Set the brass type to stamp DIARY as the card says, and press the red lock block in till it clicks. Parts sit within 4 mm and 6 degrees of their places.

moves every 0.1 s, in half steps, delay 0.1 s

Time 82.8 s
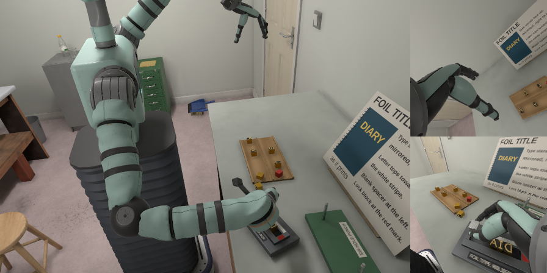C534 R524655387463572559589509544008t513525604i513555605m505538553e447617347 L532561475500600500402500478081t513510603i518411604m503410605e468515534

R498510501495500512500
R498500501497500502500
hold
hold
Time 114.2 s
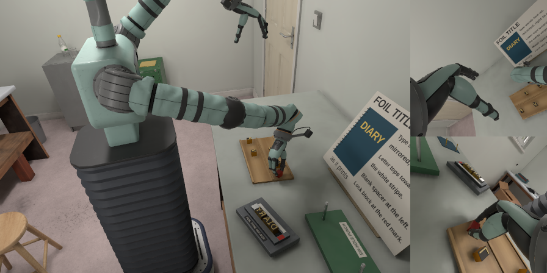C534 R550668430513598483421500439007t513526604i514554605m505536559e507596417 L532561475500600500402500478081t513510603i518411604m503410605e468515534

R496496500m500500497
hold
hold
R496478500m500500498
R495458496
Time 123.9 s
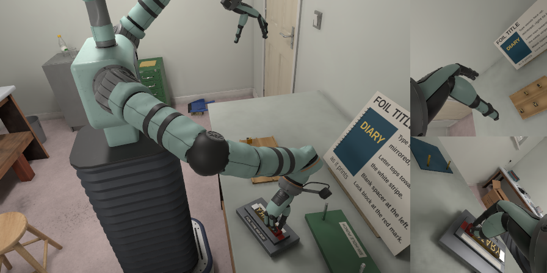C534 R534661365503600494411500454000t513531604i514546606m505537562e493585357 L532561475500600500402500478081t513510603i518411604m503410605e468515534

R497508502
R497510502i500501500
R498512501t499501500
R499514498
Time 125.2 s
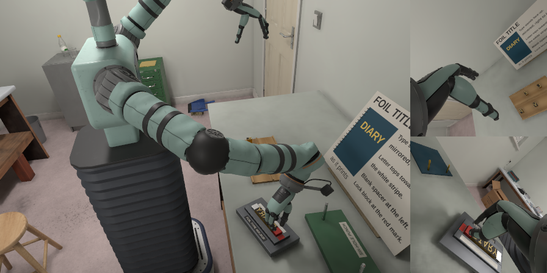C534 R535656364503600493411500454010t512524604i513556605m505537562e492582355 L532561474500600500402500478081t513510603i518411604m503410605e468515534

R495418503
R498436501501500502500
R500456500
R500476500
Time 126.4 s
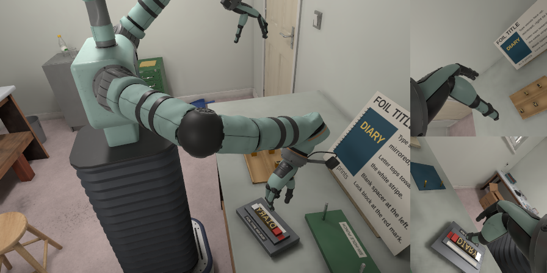C534 R535636364503600494411500454021t513516605i512563605m505537562e491569352 L531560475500600500402500478081t513510603i518411604m503410605e468515534

R497496502
hold
hold
hold
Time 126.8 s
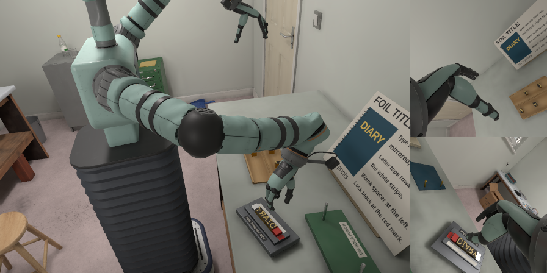C534 R534636364503600494411500454021t513516605i512563605m505537562e491569352 L532561475500600500402500478081t513510603i518411604m503410605e468515534

done
